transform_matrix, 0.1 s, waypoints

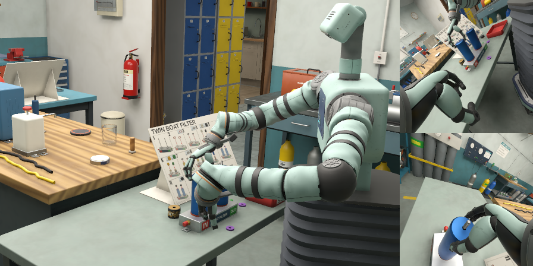R 449 39 169, -12 29 -95, 93 38 0, 55, tips 14 6 105, 18 73 106, 3 73 105. L 378 340 148, -16 -10 -98, -50 87 -1, 21, tips 14 -16 90, 14 -63 92, 5 -36 62. Base. Camera 243 1534 722, 14 -96 -26, -99 -15 4
right matrix: -0.356 0.926 -0.125 0.449 0.878 0.377 0.295 0.039 0.320 -0.005 -0.947 0.169; gripper: 0.055; thumb: 0.014 0.006 0.105; index: 0.018 0.073 0.106; middle: 0.003 0.073 0.105
left matrix: -0.852 -0.500 -0.156 0.378 -0.490 0.866 -0.101 0.340 0.186 -0.010 -0.983 0.148; gripper: 0.021; thumb: 0.014 -0.016 0.090; index: 0.014 -0.063 0.092; middle: 0.005 -0.036 0.062
base: 0.000 0.000 0.000

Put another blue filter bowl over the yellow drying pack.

right matrix: -0.355 0.926 -0.126 0.462 0.878 0.377 0.294 0.013 0.320 -0.007 -0.947 0.203; gripper: 0.071; thumb: 0.013 -0.004 0.105; index: 0.018 0.083 0.106; middle: 0.003 0.083 0.105
left matrix: -0.852 -0.500 -0.156 0.378 -0.490 0.866 -0.100 0.339 0.185 -0.009 -0.983 0.148; index: 0.014 -0.063 0.091
